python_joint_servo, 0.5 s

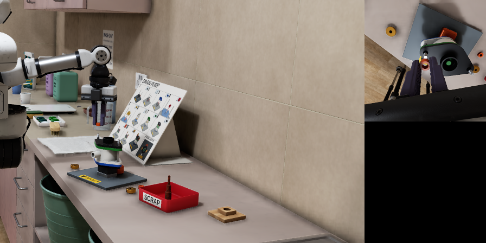R joints -89 110 72 100 67 103 -67, 621 267 1098, 1 0 -100, 77 -63 1, 16. Torso joints 614. Base. Camera -60 -1390 1434, 51 84 -18, 86 -51 6
arm.servo_j([-1.560, 1.915, 1.256, 1.745, 1.169, 1.793, -1.173])
arm.gripper.move(0.016)
torso.move(0.614)
base.move(0.000, 0.000, 0.000)

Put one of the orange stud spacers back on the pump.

arm.servo_j([-1.564, 1.903, 1.266, 1.762, 1.178, 1.780, -1.178])
arm.gripper.move(0.000)
